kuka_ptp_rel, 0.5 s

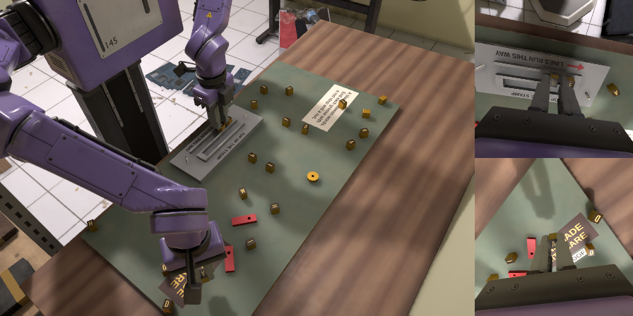R joints 112 31 39 69 -34 -75 -107, 617 -296 63, 1 0 -100, -52 -86 0, 13. L joints 135 2 42 117 -39 -46 89, 373 21 64, 1 0 -100, -3 100 0, 19. Torso joints 712. Camera 871 -423 687, -46 46 -76, 76 64 -8

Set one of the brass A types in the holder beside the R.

R: PTP_REL {A1 10.35, A2 -1.51, A3 -0.05, A4 27.38, A5 -12.06, A6 9.13, A7 11.82}
R: GRIP(5.9)
L: PTP_REL {A1 -10.81, A2 15.64, A3 0.69, A4 -10.11, A5 -6.19, A6 -14.19, A7 -40.34}
